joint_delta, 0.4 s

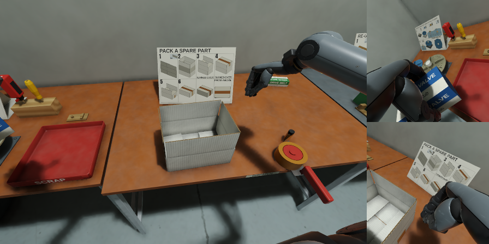R joints 7 92 1 110 104 -59 21, 540 -370 1092, -11 37 -92, 99 11 -7, 0, tips 15 45 121, 24 50 124, 6 49 124, -13 52 121. L joints 74 106 -74 132 60 -86 98, 515 410 1124, 2 10 -99, -62 -78 -9, 52, tips 16 -9 123, 26 -77 124, 6 -77 125, -15 -78 122. Torso joints 687. Base. Head -14 46. Camera 128 -19 1443, 68 -17 -72, -25 -97 0

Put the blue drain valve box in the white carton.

R492492494504492509494500t507531481i498478488m500490494r500501500 L528415533468566497367485t501474496i500513497m500507499r500504499 B500500500
